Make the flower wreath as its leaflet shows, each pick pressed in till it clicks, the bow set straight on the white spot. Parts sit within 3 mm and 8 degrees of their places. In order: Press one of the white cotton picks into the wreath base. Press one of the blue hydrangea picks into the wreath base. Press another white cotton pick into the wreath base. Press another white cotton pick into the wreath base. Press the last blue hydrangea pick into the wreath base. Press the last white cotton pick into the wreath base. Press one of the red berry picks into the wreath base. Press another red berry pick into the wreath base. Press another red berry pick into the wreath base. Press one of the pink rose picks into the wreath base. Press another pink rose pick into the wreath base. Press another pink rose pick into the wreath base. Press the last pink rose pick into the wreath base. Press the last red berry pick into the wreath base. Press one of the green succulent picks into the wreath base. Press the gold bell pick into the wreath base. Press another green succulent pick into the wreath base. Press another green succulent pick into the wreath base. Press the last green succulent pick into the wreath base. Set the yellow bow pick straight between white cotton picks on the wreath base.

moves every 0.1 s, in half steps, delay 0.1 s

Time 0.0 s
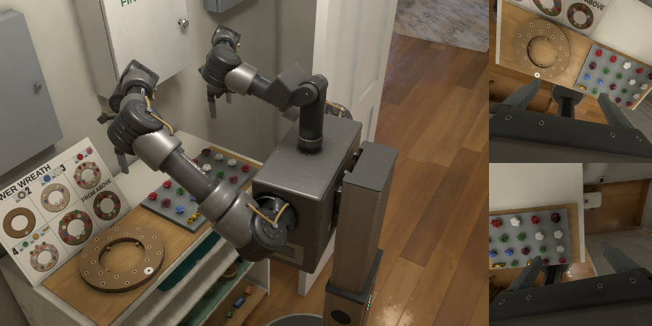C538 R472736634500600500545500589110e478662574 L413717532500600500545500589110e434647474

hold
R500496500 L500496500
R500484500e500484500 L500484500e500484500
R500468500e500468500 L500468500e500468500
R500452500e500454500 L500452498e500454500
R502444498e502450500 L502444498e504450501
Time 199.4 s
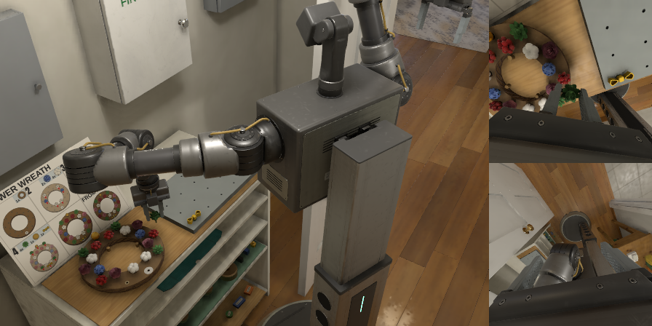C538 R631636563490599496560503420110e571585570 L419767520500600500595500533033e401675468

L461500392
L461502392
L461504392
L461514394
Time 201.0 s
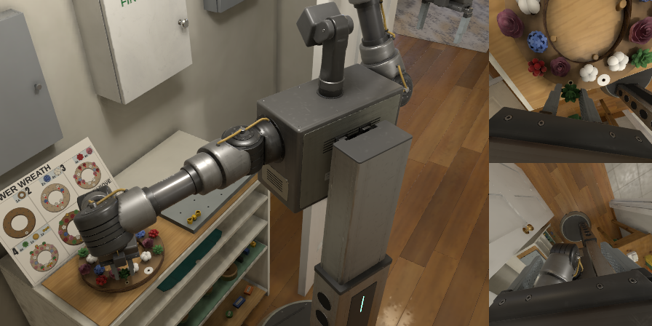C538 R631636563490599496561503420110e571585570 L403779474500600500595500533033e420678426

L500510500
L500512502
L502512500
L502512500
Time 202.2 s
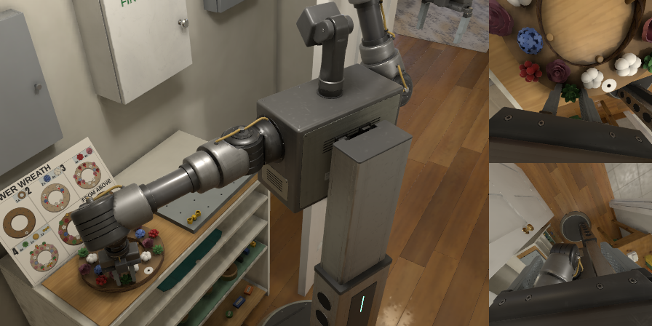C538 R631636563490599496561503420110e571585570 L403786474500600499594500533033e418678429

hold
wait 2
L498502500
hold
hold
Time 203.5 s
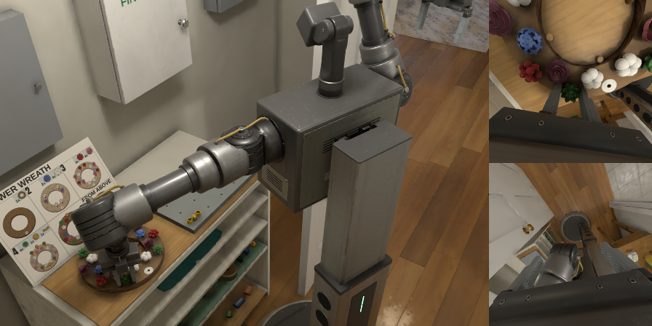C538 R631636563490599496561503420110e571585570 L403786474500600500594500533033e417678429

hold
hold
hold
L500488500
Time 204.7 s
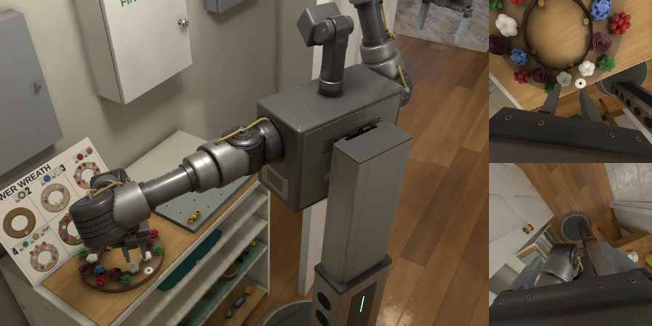C538 R631636563490599496560503420110e571585570 L412773487500600500597500525029e415677433

L566500594500538500500
L567500592500538500500e450500629
Re500500498 L567500592500538500500e459498638
L565498591500538500500e470502645
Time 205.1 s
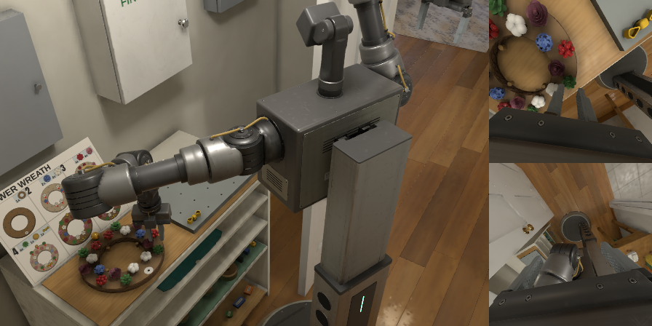C538 R631636563490599496560503420110e571585570 L425772506500600500600500499024e403678456

L566500594500538498500e481506647
L565504591500538498500e493506648
L563510591500538498500
L556516581500538500500
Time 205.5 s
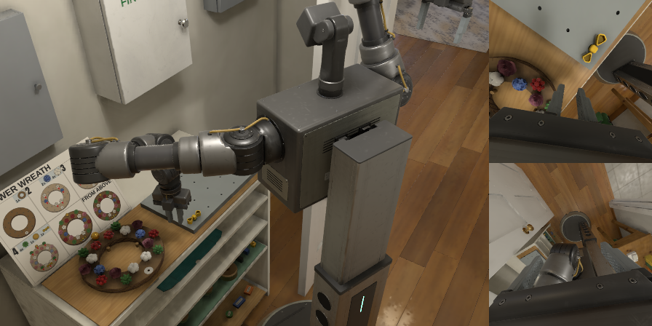C538 R631636563490599496561503420110e571585570 L438772525500600499596500473024e399678486

L551520570500538500500
L533522546502532500500
L519522525502526498500
L506516509502516500500
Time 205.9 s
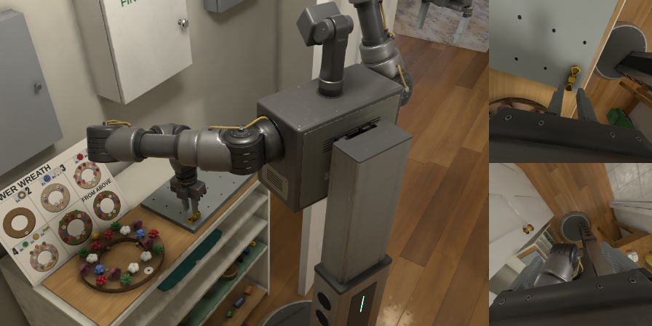C538 R631637564490599496560503420110e571585570 L448776539500600499586500449024e402682508

L502508502500508500500
hold
hold
hold
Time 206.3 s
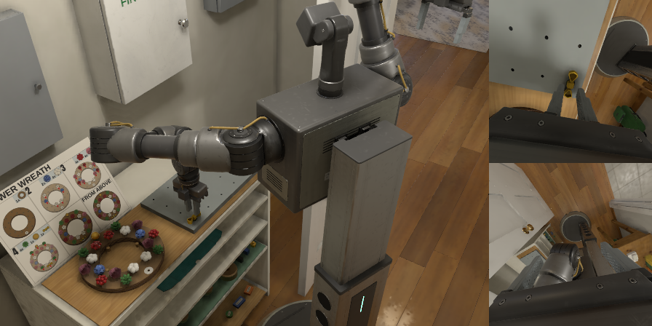C538 R631636563490599496561503420110e571585570 L449778540500600500582500443024e403684510

hold
L500522498
L500542498
L500544498
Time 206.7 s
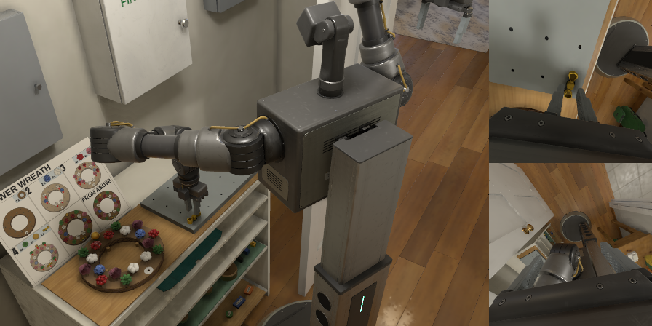C538 R631636563490599496561503420110e571585570 L449779540500600500582500443024e403685510

L498530500
L500514500
hold
hold
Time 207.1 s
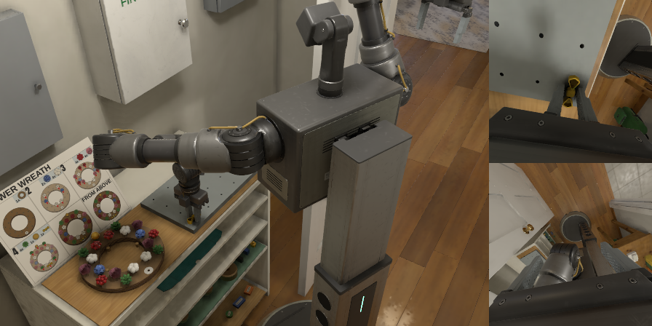C538 R631636563490599496561503420110e571585570 L449786540500600500582500443024e404690510

L500500500500500500476
L500500500
hold
hold
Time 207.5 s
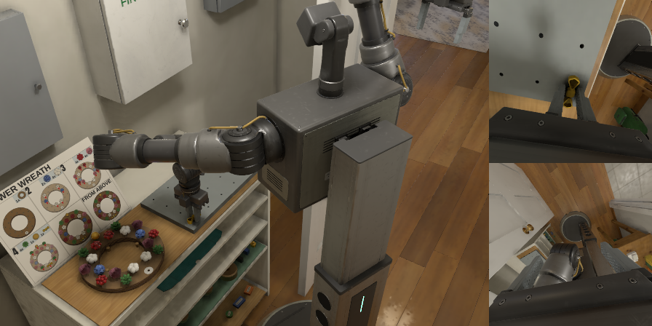C538 R631636563490599496561503420110e571585570 L449786540500600500582500443015e404690510

L500498500
L500482500
L500462498e494468501
L494440491e488448489
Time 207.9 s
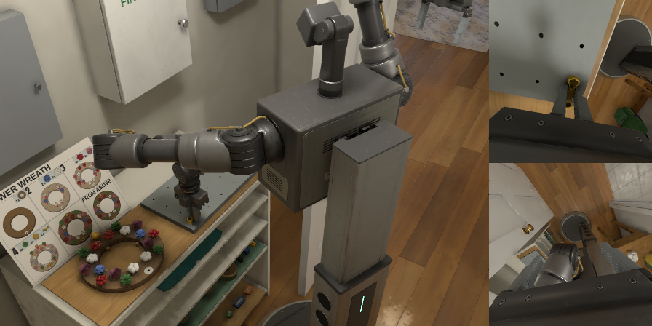C538 R631637563490599496561503420110e571585570 L449785540500600500582500443014e404689509

L487428475
L472430449
L458446426
L448466409
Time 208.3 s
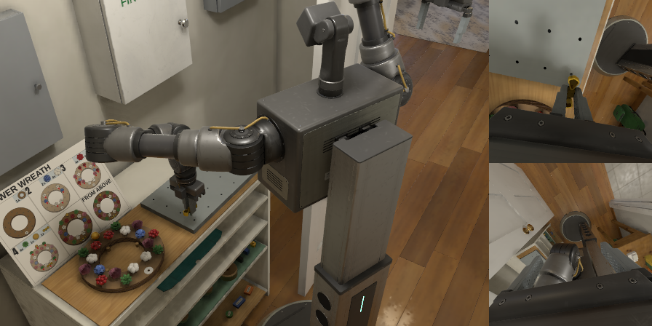C538 R631637564490599496561503420110e571585570 L446772535500600500582500443014e401679503

L444482405
L445492403
L444498405
L444500405
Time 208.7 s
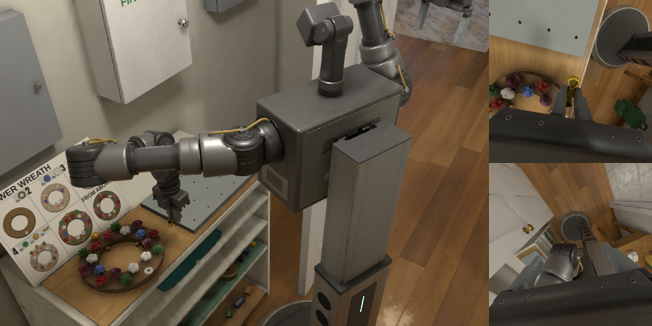C538 R631636563490599496561503420110e571585570 L435767516500600500582500443014e400676474

L445504403
L445514403
L446526407
L456538425
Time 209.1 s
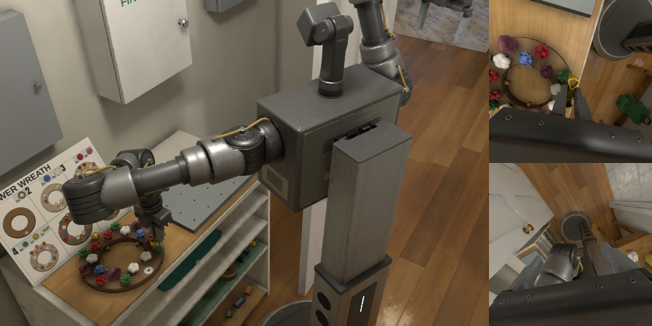C538 R631637563490599496561503420110e571585570 L424768497500600500582500443014e408677444

L470546447
L485540474
L494530491
L498516500
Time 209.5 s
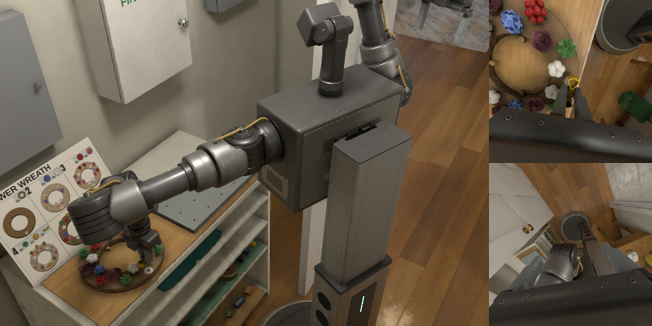C538 R631636563490599496561503420110e571585570 L418777485500600500582500443014e414677433

L500506500
hold
hold
hold
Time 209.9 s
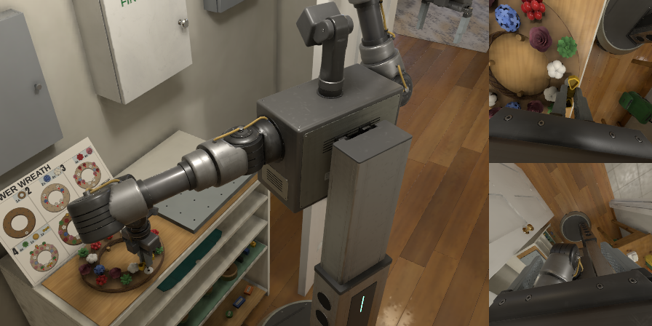C538 R631636563490599496561503420110e571585570 L417779485500600500582500443014e414677434

hold
hold
L502500502
hold
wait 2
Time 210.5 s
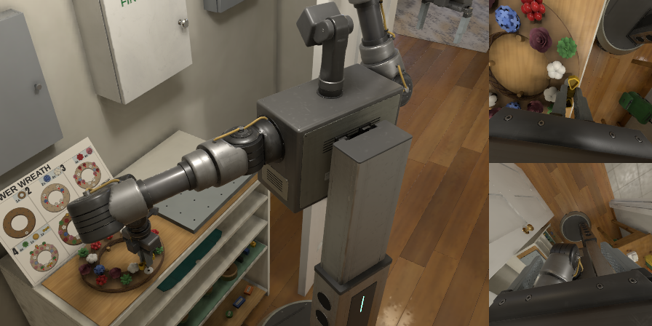C538 R631636563490599496561503420110e571585570 L418779486500600500582500443014e414678434

L500502500
L500506500
L500510500
L500512498
L500512498
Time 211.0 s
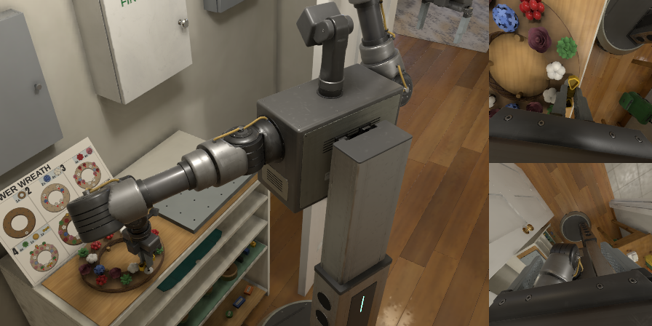C538 R631636563490599496561503420110e571585570 L418780486500600500582500443014e414678435

L500512500
L500512500
L500512500
L502512500
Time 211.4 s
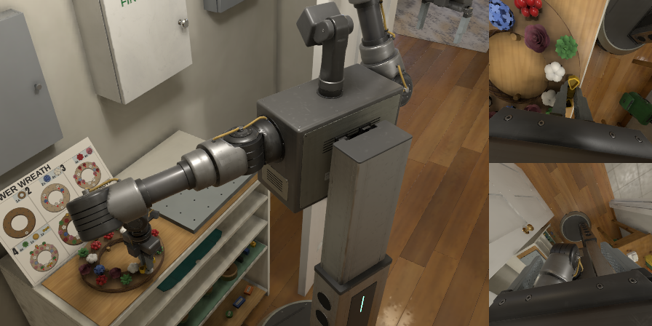C538 R631636563490599496561503420110e571585570 L418783485500600500582500443014e413678436

L502512500
L500512500
L500512500
L500512500
